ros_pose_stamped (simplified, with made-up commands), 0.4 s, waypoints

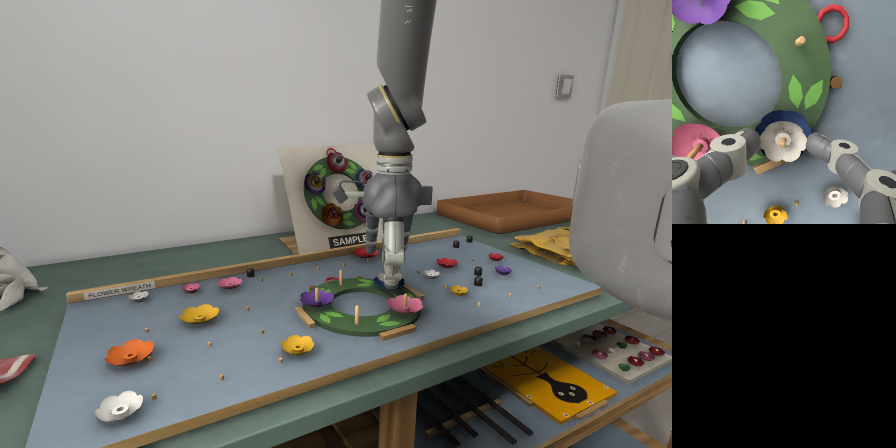R 551 -123 61, 0 0 -100, 77 -64 0, 41, tips 0 -34 176, 30 111 167, 0 30 178, -30 111 168. Base. Camera 79 352 327, 77 -58 -27, -60 -80 0
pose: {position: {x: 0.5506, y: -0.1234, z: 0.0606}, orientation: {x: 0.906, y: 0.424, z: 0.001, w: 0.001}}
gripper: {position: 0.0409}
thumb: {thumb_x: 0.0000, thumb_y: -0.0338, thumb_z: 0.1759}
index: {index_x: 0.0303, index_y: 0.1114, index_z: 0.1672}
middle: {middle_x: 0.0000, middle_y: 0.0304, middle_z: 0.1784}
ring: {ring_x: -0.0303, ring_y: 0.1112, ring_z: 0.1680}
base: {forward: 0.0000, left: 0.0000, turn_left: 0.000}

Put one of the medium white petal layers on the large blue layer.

pose: {position: {x: 0.5506, y: -0.1233, z: 0.0603}, orientation: {x: 0.906, y: 0.424, z: 0.001, w: 0.001}}
gripper: {position: 0.0460}
thumb: {thumb_x: 0.0000, thumb_y: -0.0373, thumb_z: 0.1762}
index: {index_x: 0.0303, index_y: 0.1111, index_z: 0.1674}
middle: {middle_x: 0.0000, middle_y: 0.0336, middle_z: 0.1785}
ring: {ring_x: -0.0303, ring_y: 0.1109, ring_z: 0.1676}
